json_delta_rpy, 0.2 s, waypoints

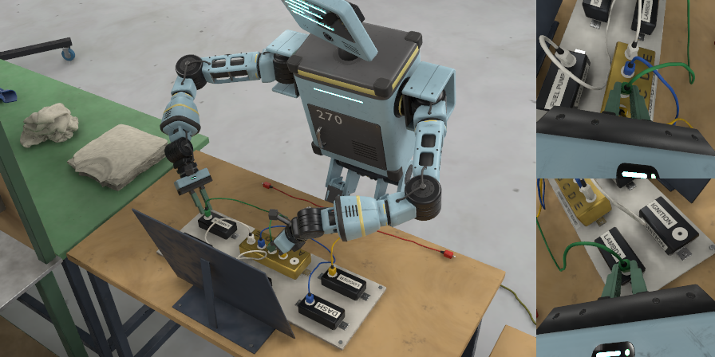R 497 -285 75, 26 62 -74, 92 -39 0, 17. L 524 3 79, -1 -66 -75, -100 0 0, 17. Base. Camera 1569 840 1419, -61 -48 -63, -57 82 -8

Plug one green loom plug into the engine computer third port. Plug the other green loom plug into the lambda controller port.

{"right": {"position": {"x": 0.0, "y": 0.0, "z": -9.1}, "rotation": {"roll": -0.2, "pitch": 0.3, "yaw": 0.0}, "grip": 0.00}, "left": {"position": {"x": 0.8, "y": -0.7, "z": -10.0}, "rotation": {"roll": 0.2, "pitch": 0.2, "yaw": -0.1}, "grip": 0.00}, "base": {"forward": -0.1, "left": -0.1, "turn_left": 0.0}}
